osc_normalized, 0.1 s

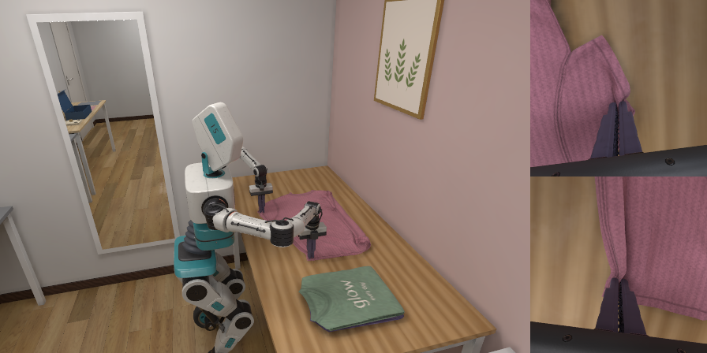R 472 -240 15, 0 0 -100, 100 1 0, 3. L 336 226 15, 0 0 -100, -100 -1 0, 3. Base. Camera -4 -1457 1050, 19 88 -43, 97 -23 -3

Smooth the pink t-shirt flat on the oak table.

[-0.016, -0.006, 0.013, 0.000, 0.000, 0.000, 0.96, -0.005, 0.003, 0.015, 0.000, 0.000, 0.000, 0.96, 0.000, 0.000, 0.000]
